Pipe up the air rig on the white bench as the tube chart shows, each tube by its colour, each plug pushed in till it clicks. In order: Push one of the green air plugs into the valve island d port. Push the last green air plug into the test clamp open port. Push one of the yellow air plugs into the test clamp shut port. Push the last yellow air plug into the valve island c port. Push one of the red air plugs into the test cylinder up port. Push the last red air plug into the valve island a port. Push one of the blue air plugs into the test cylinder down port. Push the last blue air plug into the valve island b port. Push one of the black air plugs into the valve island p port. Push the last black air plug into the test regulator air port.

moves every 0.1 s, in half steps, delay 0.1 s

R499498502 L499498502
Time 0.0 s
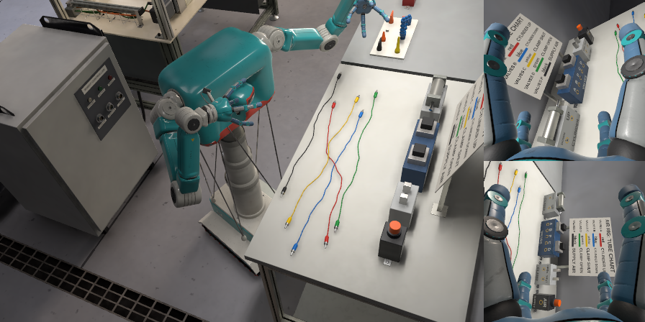C548 R459753534581526552558458430126t500427623i572500623m500572623r428500623e398807489 L574760638500515401401488498126t500573623i573500623m500427623r427500623e538815696

L498496499
L497494497498502501500
L494488492497502503500
L491484489494504505500e501496502
L486478483492506506500e500494506
L484474478489508509500e501492504
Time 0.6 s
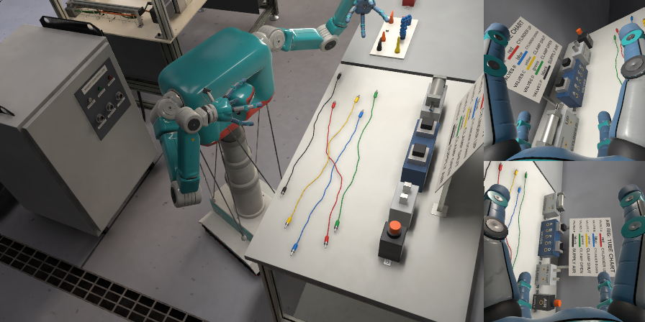C548 R459754534581526552558458431126t500427623i572500623m500572623r428500623e398807489 L572758636497511401401485501126t500573623i573500623m500427623r427500623e538814696

L482470471488510513500e503490503
L478466468487512517500e504490501
L476462468483514520500e504492501
L475458465482516524500e505488504
L474456463483516528500e505486504
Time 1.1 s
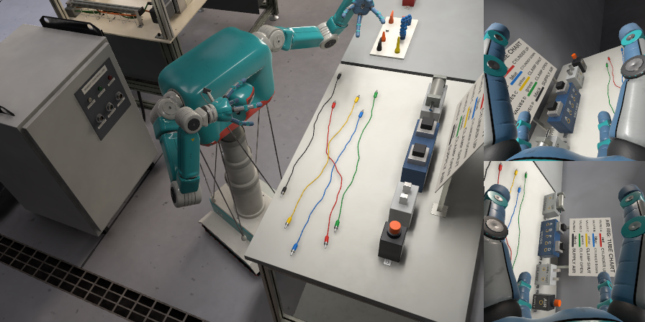C548 R459754534581526552558458431126t500427623i572500623m500572623r428500623e398807489 L567749627486497401405471514126t500573623i573500623m500427623r427500623e540811697

R498496499 L474454463481518534500e505484504
L474454461481520540500e505486504
L481456461483518547500e505486504
L487456460484518554500e506482502
L493462460484518558500e503484503
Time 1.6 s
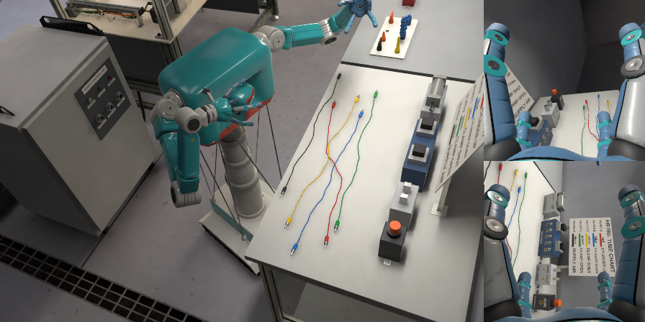C548 R459754533581526552558458430126t500427623i572500623m500572623r428500623e398807488 L561737616475474407426443536126t500573623i573500623m500427623r427500623e541806698

L504468459486518565500e505480504
L518478455490516572500e505480506
L529490452493514579500e505478504
L540504450497512585500e505478506
L553524449502506589500e502480507
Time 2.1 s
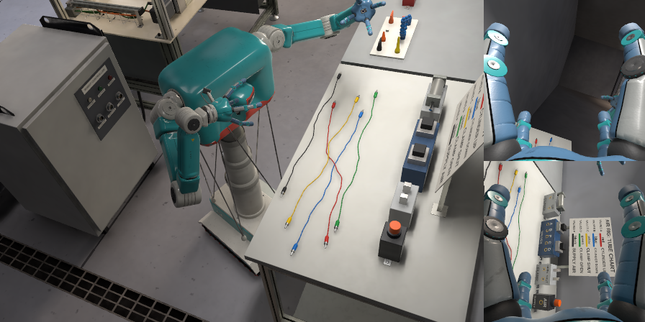C548 R459754533581526552558458430126t500427623i572500623m500572623r428500623e398807488 L566732604488451414483415551126t500573623i573500623m500427623r427500623e542800699

L564548448505502594500e503478505
L570576448508496599500
L572606451515490601500
L568632462521484603500
L558658476525478602500e501470509
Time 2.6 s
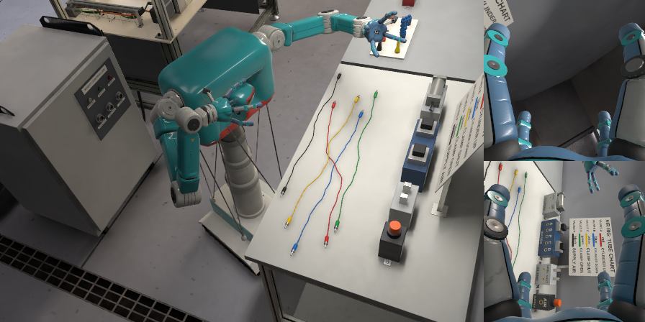C548 R459754533581526552558458430126t500427623i572500623m500572623r428500623e398807489 L585753590532467411557432546126t500573623i573500623m500427623r427500623e543794701

L527642481515482601500e504484499
L490608478501490601500e509480492
L468574474491494598500e513474485
L461554471490492595500e518464482
L463546472495488586500e522458477
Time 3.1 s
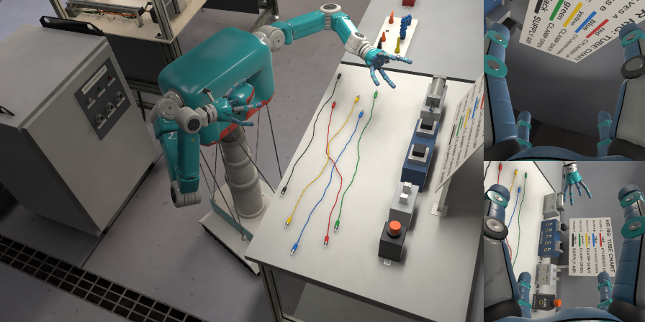C548 R459753534581526552558458431126t500427623i572500623m500572623r428500623e398807489 L587786583550513415586502551126t500573623i573500623m500427623r427500623e546788698

L468556476510486564500e523468467
L470568481527488542500e523478459
L468570488537490530500e524478457
L463568497542492526500e522478455
L461564505545494522500e520480454
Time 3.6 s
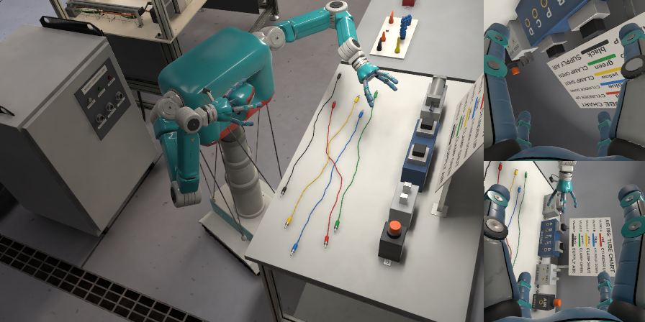C548 R459754534581526552558458430126t500427623i572500623m500572623r428500623e398807488 L578805578546552428569530566126t500573623i573500623m500427623r427500623e552782688

L460554515545496518500e517476459
L459550525545496516500e515472459
Re499500498 L461540532548496513500e514468460
Re497498497 L465532539547496510500e512468462
L470522545546496508500e507468469
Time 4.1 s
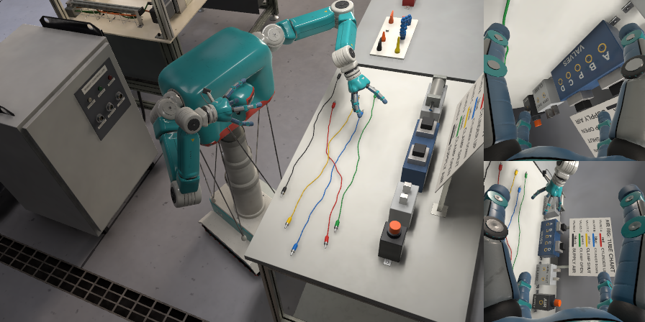C548 R459754533581526552558458430126t500427623i572500623m500572623r428500623e398807488 L567820585538583460563509578126t500573623i573500623m500427623r427500623e556774677

L472514550544496505500e506468468
L476506551545496503500e505466470
L478500552543496503500e503470470
L482494551539496502500e501468477
L484488552538496499500e500470479
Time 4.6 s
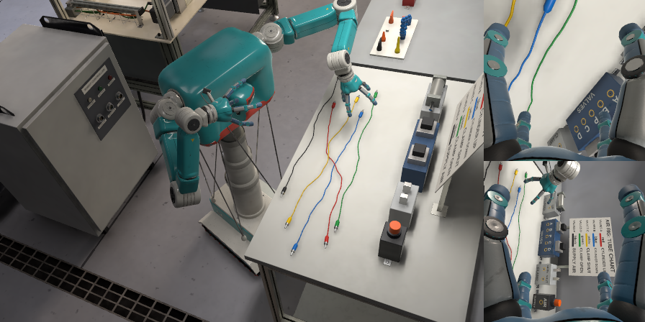C548 R459754533581526552558458430126t500427623i572500623m500572623r428500623e397807488 L560824599535594498560479577126t500573623i573500623m500427623r427500623e557765670

L487484548534496498500e499472483
L489482543532496499500e498472485
L492480541530498499500e498476487
L493480538525498499500e497480489
L493480531521498498500e497482489
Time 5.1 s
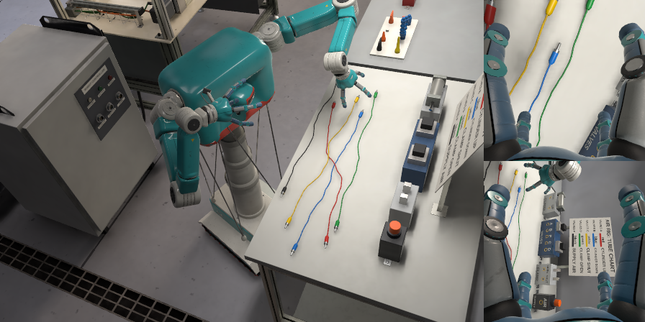C548 R459754533581526552558458430126t500427623i572500623m500572623r428500623e397807488 L557820612536589527558456569126t500573623i573500623m500427623r427500623e556758666

L494482525518498497500e498484493
L495484522515498498500e498488493
L497486516511498499500e498492493
L499490510506498500500e499494498
L500494506
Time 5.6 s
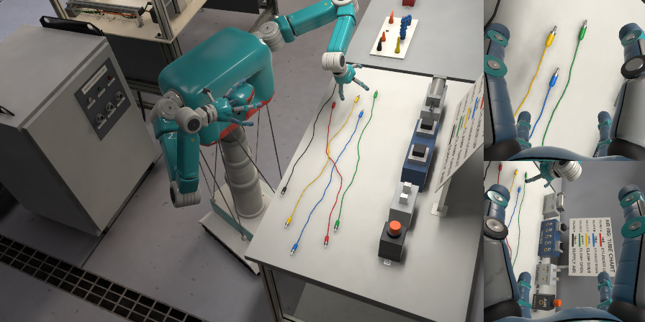C548 R459754533581526552558458431126t500427623i572500623m500572623r428500623e397807488 L556816618536584540556446563126t500573623i573500623m500427623r427500623e556755665

hold
hold
L498496501
hold
hold
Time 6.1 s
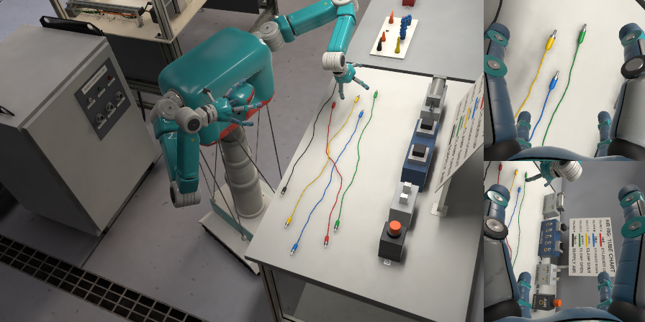C548 R459754533581526552558458431126t500427623i572500623m500572623r428500623e397807488 L556816619536584540556446563126t500573623i573500623m500427623r427500623e556755665

R501498504498498501500
R506504508493496502500
R512510514487494502500
R518514518482492505500
R523520522475488507500
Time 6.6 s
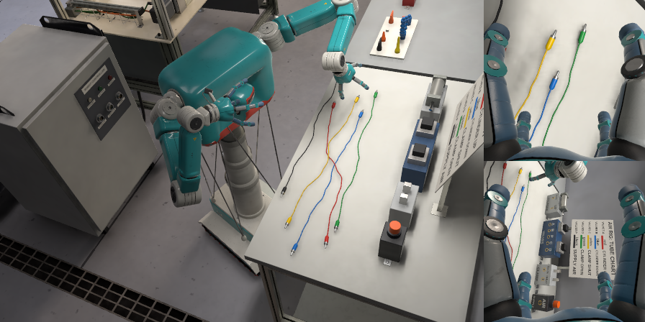C548 R461756535579531553561454436126t500427623i572500623m500572623r428500623e400805488 L556816618536584540556446563126t500573623i573500623m500427623r427500623e556755665

R526530525470486508500e512472493
R527538529465482510500e511466491
R527544529461480511500e513460491
R528550525457478512500e518458495
R527558523454474515500e520456496
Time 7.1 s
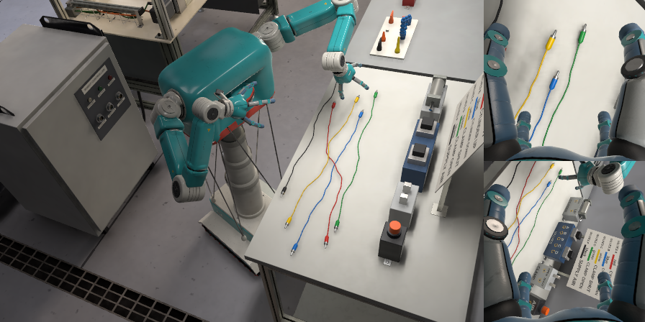C548 R468767542566555551574444463126t500427623i572500623m500572623r428500623e404795486 L556816619536584540556446563126t500573623i573500623m500427623r427500623e556755665

R524566518451472516500e521452498
R520572510449470518500e518450497
R513574500448468520500e517446499
R507576490449466524500e513444498
R503576478448466526500e513444500
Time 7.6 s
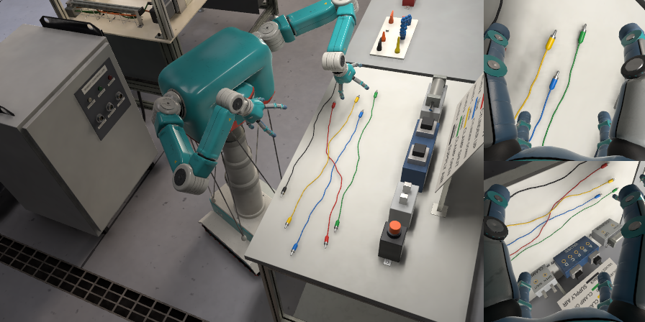C548 R473788544542584534587452512126t500427623i572500623m500572623r428500623e409782486 L556816619536584540556446563126t500573623i573500623m500427623r427500623e556755665

R495572467450466527500e513444504
R488568457451468529500e513448506
R483560447455470530500e508448507
R479552439458472533500e505446506
R475544432462474534500e504448507
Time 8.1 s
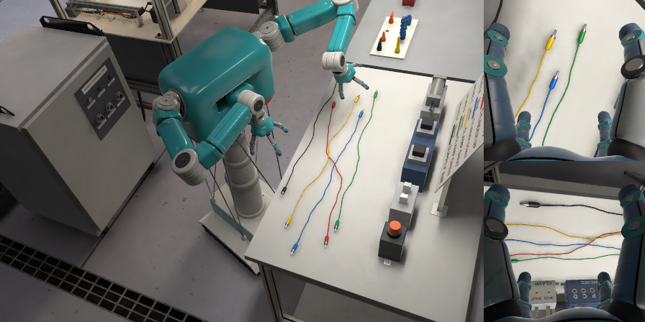C548 R470807532510599500584491553126t500427623i572500623m500572623r428500623e411767487 L556816619536584540556446563126t500573623i573500623m500427623r427500623e556755665

R471536431467476534500e500456506
R467526429471480533500e496460505
R465516431474482532500e500462508
R465508435476484530500e498462508
R468504440481488528500e500468508
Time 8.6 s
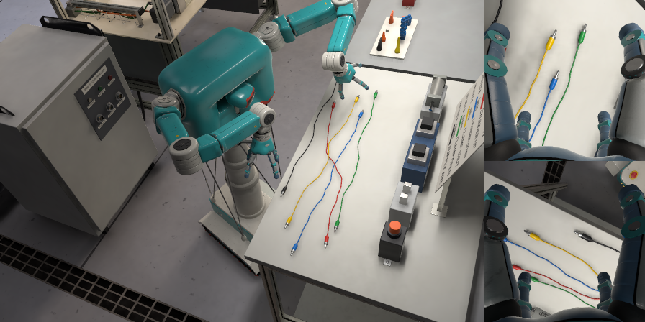C548 R462816512482594472568532566126t500427623i572500623m500572623r428500623e411756489 L556816618536584540556446563126t500573623i573500623m500427623r427500623e556755665

R470500447484492524500e496474505
R472496456487494521500e496478505
R477494466491496516500e496480505
R484494476494496513500e497486503
R490494486
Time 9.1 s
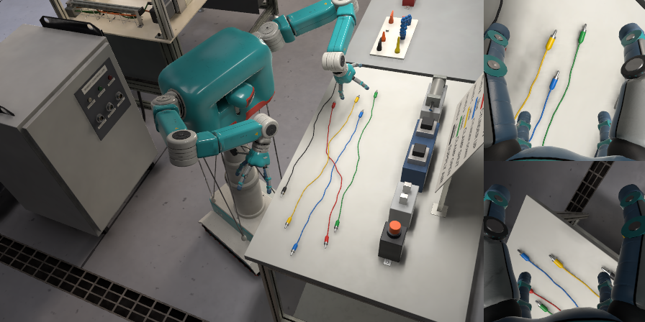C548 R454816499467585459555552565126t500427623i572500623m500572623r428500623e410751490 L556816618536584540556446563126t500573623i573500623m500427623r427500623e556755665

hold
R498496499499500502500
hold
hold
hold
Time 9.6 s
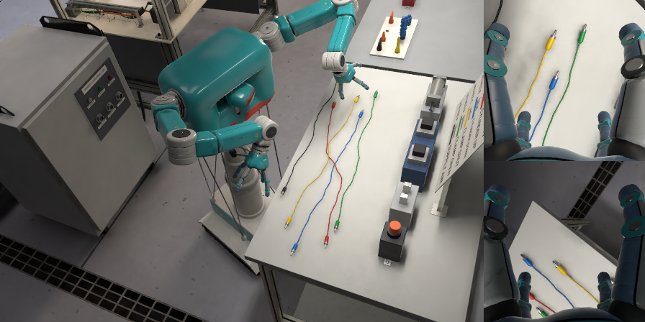C548 R453816498465584458553555565126t500427623i572500623m500572623r428500623e410751490 L556816619536584540556446563126t500573623i573500623m500427623r427500623e556755665

hold
R497494503
hold
hold
hold
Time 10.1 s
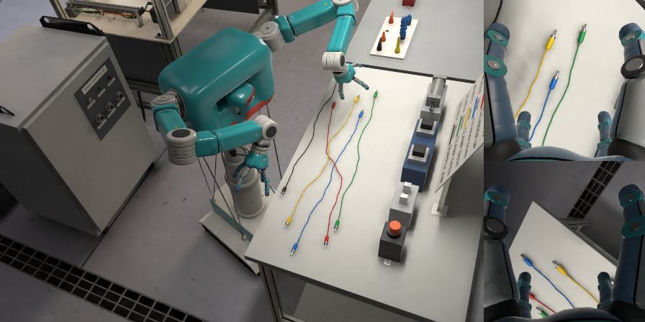C548 R453816498465584458553555565126t500427623i572500623m500572623r428500623e410750490 L556816619536584540556446563126t500573623i573500623m500427623r427500623e556755665

Lt500496500i498500500m500502500r502500500
Lt500497500i486500504m500514504r514500504
Lt500497500i480500505m500520505r520500505
Lt500496500i480500504m500520504r520500504
Lt500495500i482500502m500520502r518500502
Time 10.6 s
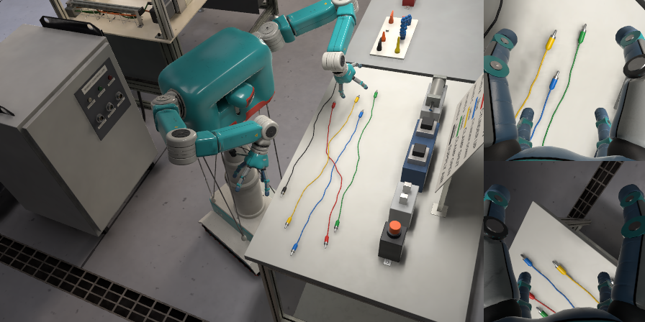C548 R453816498465584458553554565126t500427623i572500623m500572623r428500623e410750490 L556816619536584540556446563115t500569623i559500627m500441627r441500627e556755665

Lt500495500i487500500m500520501r513500500
Lt500493500i489500499m500520499r511500499
Lt500492500i492500499m500520498r508500499
Li492500498m500519496r508500498
Li493500498m500519495r507500498
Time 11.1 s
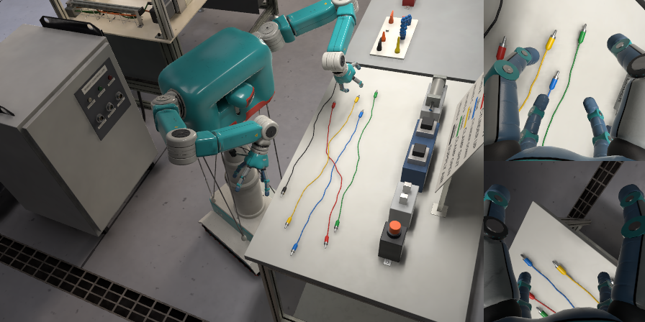C548 R453816498465584458553554565126t500427623i572500623m500572623r428500623e410750490 L556816619536584540556446563076t500559623i541500627m500469627r459500627e556755665

Li494500498m500518494r506500498
Li494500497m500518492r506500497
Lm500517491
Lm500516490
L499494502m500515489
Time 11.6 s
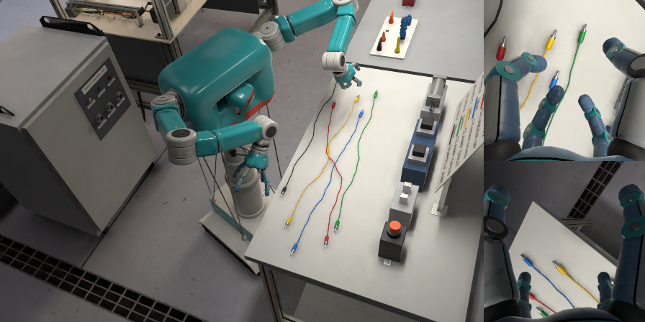C548 R453816498465584458553554565126t500427623i572500623m500572623r428500623e410750490 L556816618536584540556446563048t500557623i532500623m500495617r468500623e556755665

Lm500514488
L498494501m500513487
Lm500512486
Lm500508488
Lm500505490
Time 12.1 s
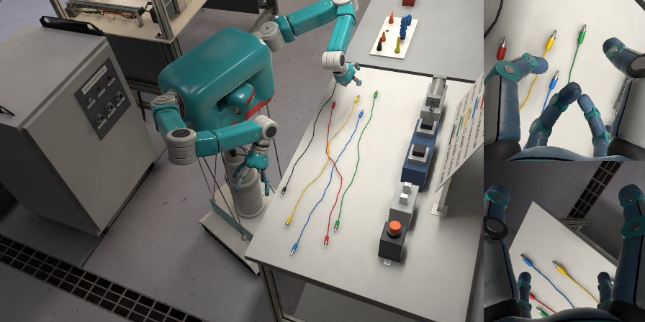C548 R453816498465584458553554565126t500427623i572500623m500572623r428500623e410750490 L556816619536584540556446563029t500557623i531500623m500515599r469500623e556755665

Rt500503499i496500500m500496500r504500500 Lm500502492
Ri480500505m500480505r520500505 Lm500501493
Rt500503500i480500505m500480505r520500505 Lm500501493
Rt500506501i480500504m500480504r520500504 Lm500500493
Rt500507501i485500501m500480502r515500501 Lm500500494
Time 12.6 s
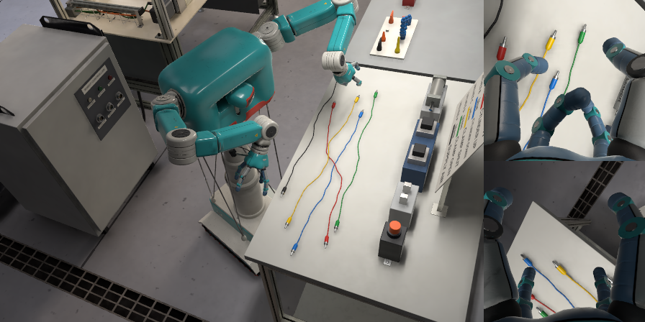C548 R453816498465584458553554565112t500431623i556500627m500556627r444500627e410750490 L556816619536584540556446563025t500557623i531500623m500518587r469500623e556755665

Ri489500500m500480500r511500500 Lm500499494
Rt500507500i491500499m500480499r509500499 Lm500499495
Rt500507499i492500498m500480497r507500498
Ri493500498m500481496r507500498
Ri494500498m500481495r506500498
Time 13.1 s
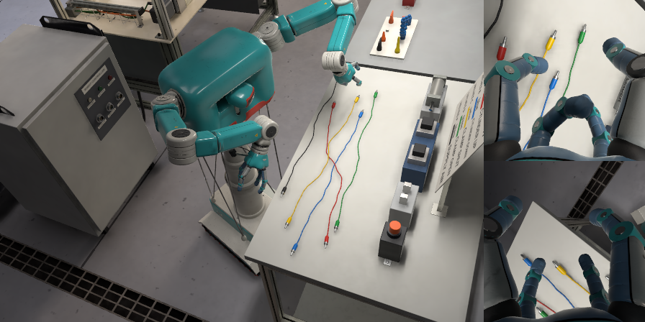C548 R453816498465584458553554565072t500442623i540500627m500528627r460500627e410750490 L556816619536584540556446563026t500557623i531500623m500517579r469500623e556755665

Ri494500497m500482493r506500497
Ri494500497m500483492r506500497
Rm500483491
Rm500484489 B504500504
Rm500485489 B514500516
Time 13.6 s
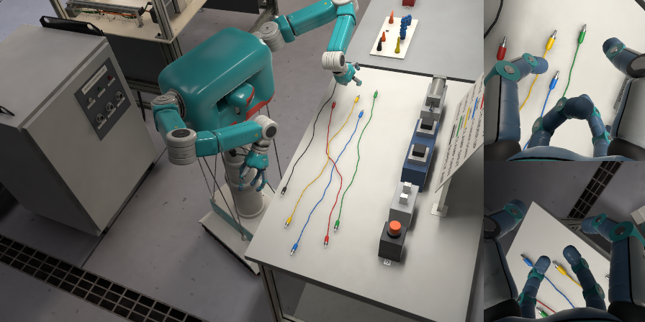C548 R453816498465584458553554565045t500444623i532500623m500503617r468500623e410750490 L556816619536584540556446563026t500557623i531500623m500517579r469500623e556755665

Rm500486487 L502498501502500501500 B528501533
R507498498500500500500m500488486 B541502549
Rm500490488 B550503561
Rm500494489 L502498501 B556504567
Rm500496491 L499496504 B557506561
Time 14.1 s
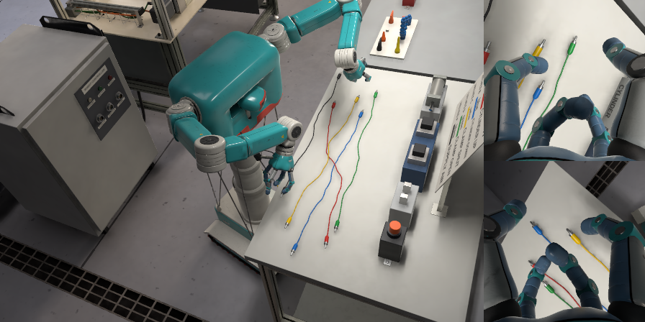C548 R487816490473584453542554573027t500444623i532500623m500484599r468500623e451750473 L568815627529584546545446571026t500557623i531500623m500517579r469500623e560755674

R501498502m500498493 B554508549
Rm500499493 B546509534
Rm500500494 L498496499 B534510515
R492494500m500500494 L494496498 B519511498
Rm500501494 L491494501
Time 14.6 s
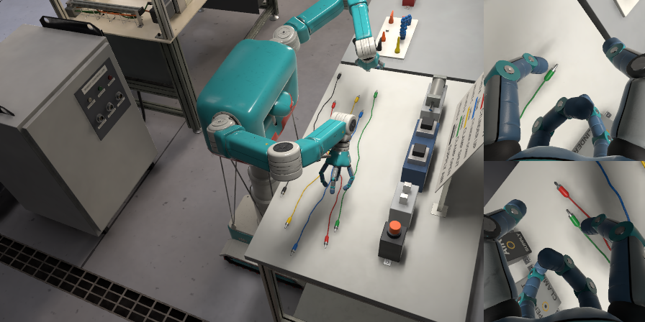C548 R529816488483584448525554580024t500444623i532500623m500482587r468500623e490750465 L580816639518584551529446579026t500557623i531500623m500517579r469500623e562755681

R491494501m500501494
Rm500501494
hold
hold
hold
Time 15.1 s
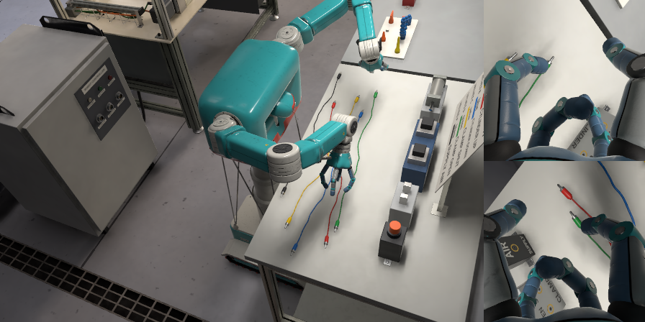C548 R526815486481584449528554579025t500444623i532500623m500483579r468500623e487750464 L582816635520584551532446578026t500557623i531500623m500517579r469500623e566755678

hold
hold
hold
hold
Lt500478500i492500500r508500500 B500500500
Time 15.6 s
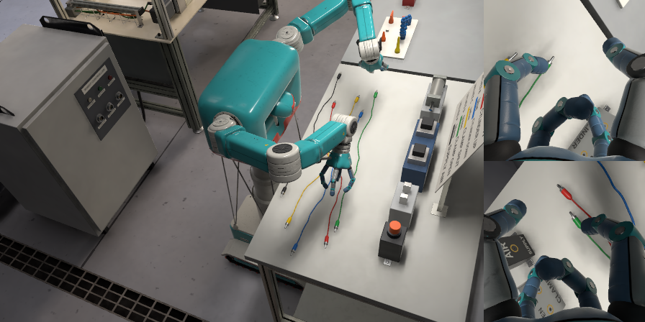C548 R525816486481584449528554579025t500444623i532500623m500483579r468500623e487750464 L582816634520584551532446578026t500557623i531500623m500517579r469500623e566755678

Lt500476502
Lt500478502
Lt500473494
Lt500468486
Lt500469484
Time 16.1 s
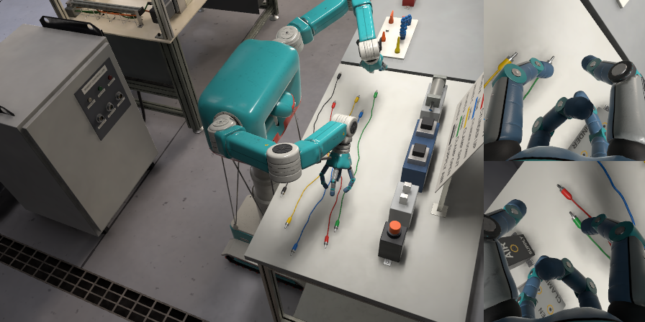C548 R525816486481584449528554579025t500444623i532500623m500483579r468500623e487750464 L581816634520584551532446578000t500523623i524500623m500517579r476500623e566755678

Lt500476485
Lt500481486
Lt500483486
Lt500484485
Lt500485484
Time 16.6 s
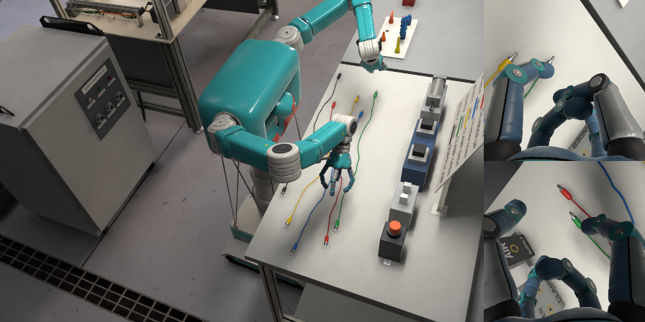C548 R525816486481584449528554579025t500444623i532500623m500483579r468500623e487750464 L581816635520584551532446578000t500493606i523500623m500516579r477500623e566755678

Lt500484483
Rt500513500i492500500r508500500 Lt500485482
Rt500526501 Lt500485482
Rt500516505
Rt500523499r504500500
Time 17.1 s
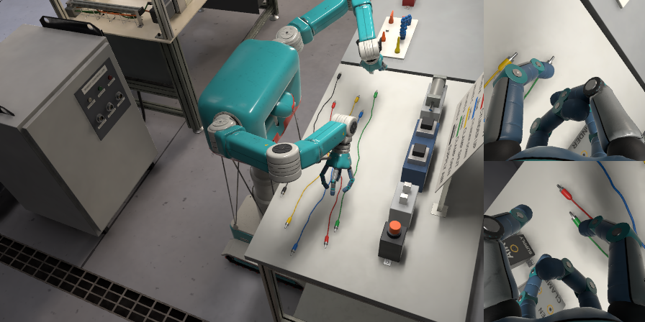C548 R525816486481584449528554579009t500460624i526500623m500483579r474500623e487750464 L581816635520584551532446578000t500490606i523500623m500514579r477500623e566755678

Rt500530490 Lt500486481
Rt500534484
Rt500528483
Rt500522484 Lt500487481
Rt500518486
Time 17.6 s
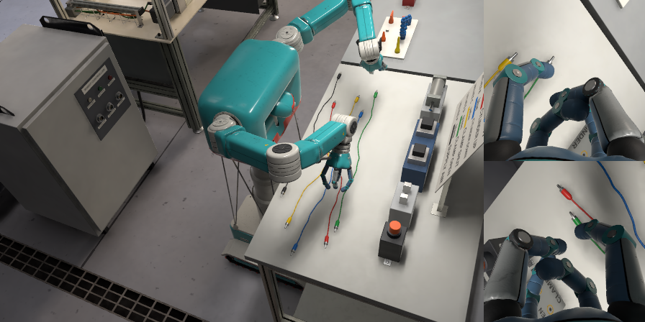C548 R525816486481584449528554579000t500501610i524500623m500483579r477500623e487750464 L581816635520584551532446578000t500489605i523500623m500514579r477500623e566755678

Rt500516486 Lt500487481
Rt500516485
Rt500516483 Lt500488481
Rt500516482
R498500501 L498500501
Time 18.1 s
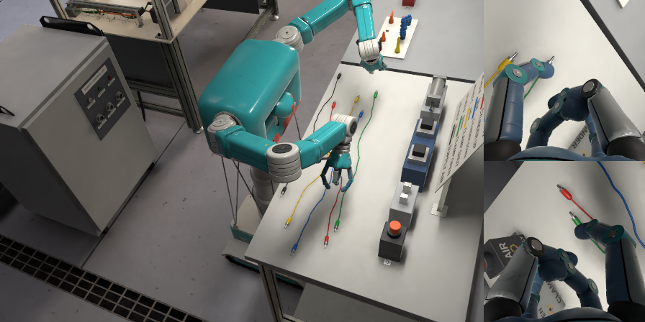C548 R525816486481584449528554579000t500509607i524500623m500486579r477500623e487750464 L581816635520584551532446578000t500487602i523500623m500514579r477500623e566755678

R499508502 L499508502
R500522500t500514481e506500506 L499522502
R501540498e510500509 L499540502500502500500
R502556501e515516507 L499558504500504500500
R504570501t500513481 L501570504501506498500
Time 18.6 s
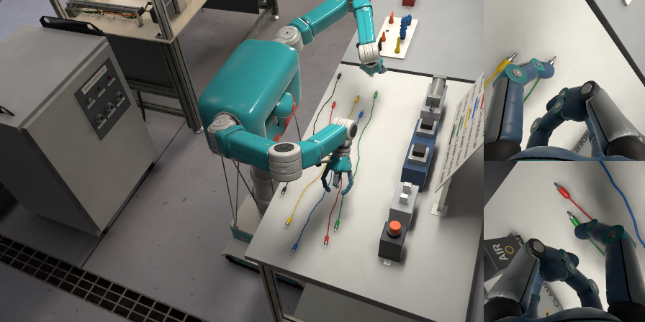C548 R525823486481584449528555579000t500510606i524500623m500486580r477500623e489752466 L582823635521584550533446577000t500486600i523500623m500514579r477500623e567759677

R504578499500498500500 L501576504
R502570499t500513481 L501568504498504499500
R500554500t500513481 L499554502
R500536500 L499538502
R500522500t500513481 L498522501500502500500
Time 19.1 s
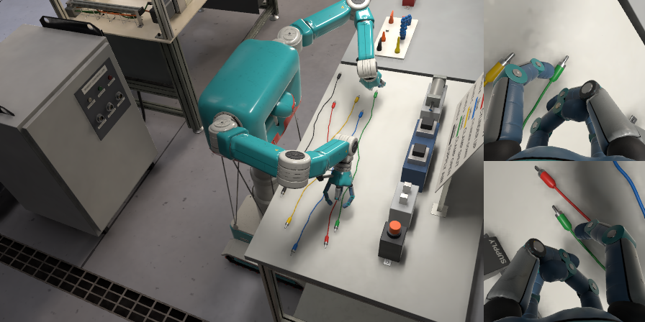C548 R526841486481584449528555579000t500511605i524500623m500486579r477500623e493763466 L582841636523584550535446576000t500486601i523500623m500515578r477500623e569768676

R498510501 L498510501
Rt500512481
hold
R500496500
R501498498 L500498500500498500500
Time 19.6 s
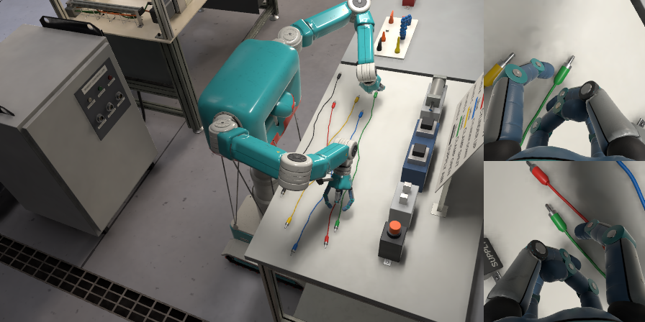C548 R526844486481584449528555579000t500513601i524500623m500486579r477500623e493764466 L582844636523584549535446576000t500486600i523500623m500515578r477500623e570769675

R497508489 L505508504500496500500
R495518475501502498500 L510522507500492500500
R494530465501504498500 L512534508500490500500
R493540460500504500500 L514540509500490500500
R495536469 L511536505
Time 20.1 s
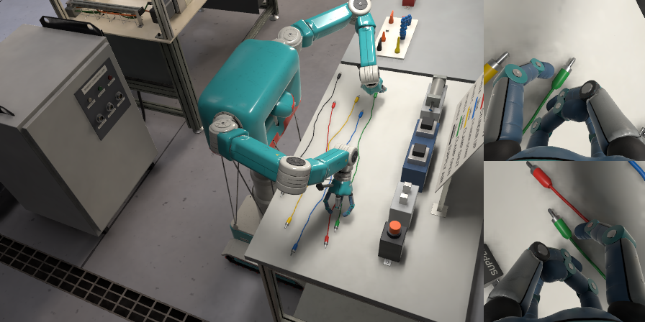C548 R526850480481584449529554579000t500514600i524500623m500485579r477500623e491768463 L584850637520584551531445578000t500486601i523500623m500515578r477500623e570773674

R495528484500502500500 L505526504
R495518494 L499514502
R496512499 L497508503500498500500
R500504500 L499502502
Ri499500501
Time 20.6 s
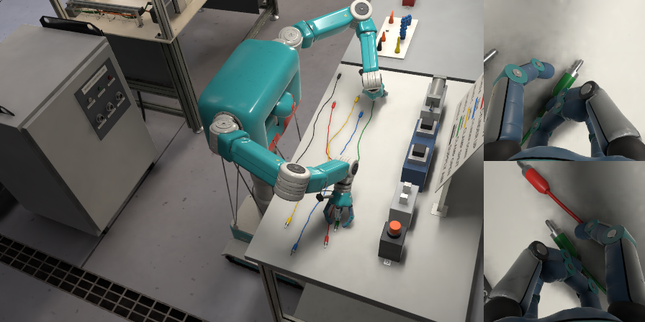C548 R525856477480584449530554578000t500514600i524500623m500485578r477500623e491772463 L586856638519584551529445579000t500486599i523500623m500515578r477500623e571776674

Li501500502r500500501
Ri498500502r500500501
hold
R499500498i498500502e502494501 L499498502498502499500i502500502r500500501
R499496498 L499496502
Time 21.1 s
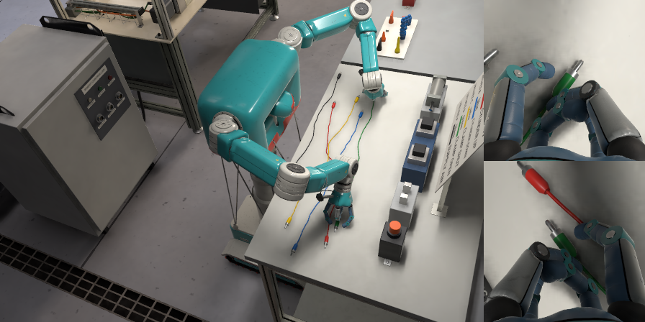C548 R525855477480584449530554578000t500514600i523500624m500485578r477500624e491771463 L585855638519584551529445579000t500486600i522500623m500515578r477500624e571776674

R499496498i501500499r500500499 L499494502
Ri502500498 Li501500499r500500499
R498496499i506500498 Li501500498
Ri502500499
Ri500500501
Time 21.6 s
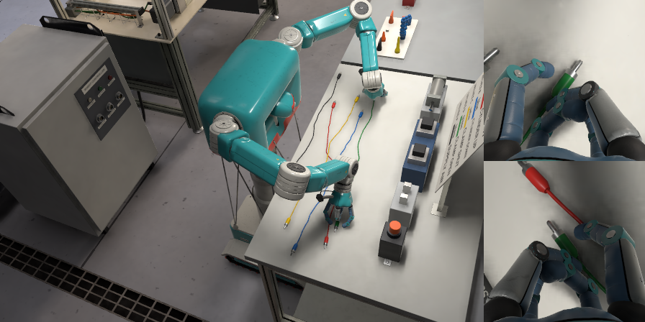C548 R525855476480584449530554578000t500514600i525500622m500485578r477500623e491770463 L586855638519584551529446579000t500486599i523500623m500515578r477500623e570775674

Ri498500501 Li500500501
hold
Li494500501r505500500
Li492500501r508500501
Li492500501r508500501
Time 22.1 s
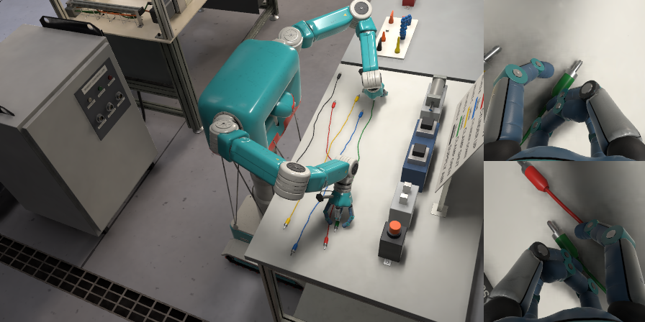C548 R525855476480584449530554578000t500514600i524500623m500485578r477500623e491770463 L586855638519584551529446579000t500486600i522500624m500515578r479500623e570775674

Li492500500r508500500
Li491500500r509500500
Li491500499r509500499
hold
Li490500497r509500497
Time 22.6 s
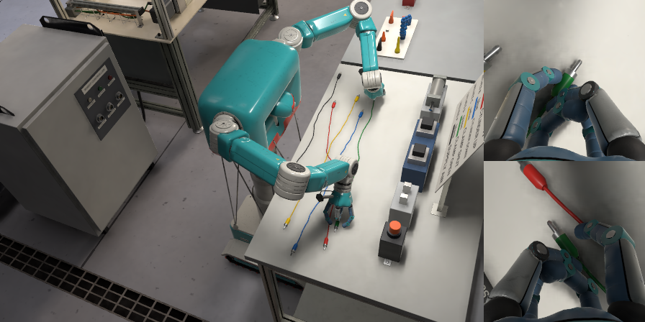C548 R525855476480584449530554578000t500514600i523500623m500485578r477500623e491770463 L586855638519584551529446579000t500486599i512500625m500515578r488500625e570775674

Li487500495r513500495
Lr514500494
Lr515500492
Lr517500490
Lr517500490
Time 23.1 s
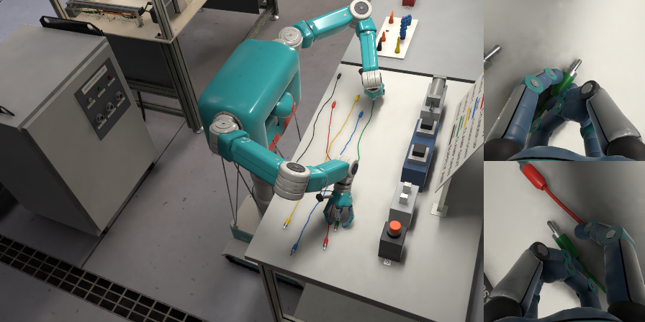C548 R525855476480584449530554578000t500514599i523500623m500485578r477500623e491770463 L586855638519584551529446579000t500486600i512500626m500515578r490500625e570775674

Ri495500500r505500501
Ri492500501r508500501
Ri492500501r508500501
Ri492500500r508500500
Ri492500500r508500500
